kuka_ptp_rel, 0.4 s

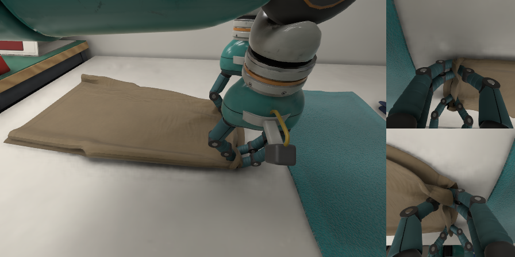R joints 84 27 -77 63 -91 83 -38, 511 -51 819, -15 2 -99, 0 -100 -2, 1, tips 0 -20 143, 12 -2 144, -12 -3 145. L joints 73 19 -70 97 55 -93 0, 392 -54 819, 17 -1 -99, -1 100 -1, 0, tips 0 19 144, 12 0 145, -12 3 143. Torso joints 477. Base. Head 6 40. Camera 192 9 1040, 76 8 -64, 10 -99 0

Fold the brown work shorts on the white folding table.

R: PTP_REL {A1 0.33, A2 0.74, A3 0.22, A4 0.99, A5 0.23, A6 0.44, A7 0.35}
R: GRIP(0.0)
L: PTP_REL {A1 0.45, A2 -0.01, A3 0.44, A4 0.42, A5 0.45, A6 -0.65, A7 0.26}
